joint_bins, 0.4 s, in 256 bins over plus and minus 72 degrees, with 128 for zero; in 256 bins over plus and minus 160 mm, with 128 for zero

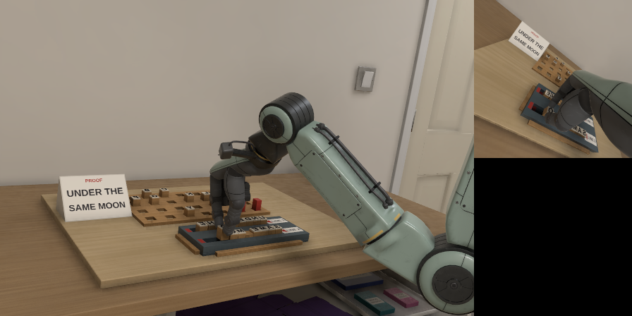R joints -29 0 129 -23 -96 29, 495 153 66, 3 -1 -100, 98 -17 3, 5, tips 20 38 148, 22 70 150, 8 54 76, -13 52 68. Torso joints 661. Camera -211 729 398, 75 -62 -22, -61 -78 12

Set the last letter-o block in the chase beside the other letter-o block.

128 128 128 128 129 128 0 129 129 128 128 128 128 128 128 128 128 128 127 128
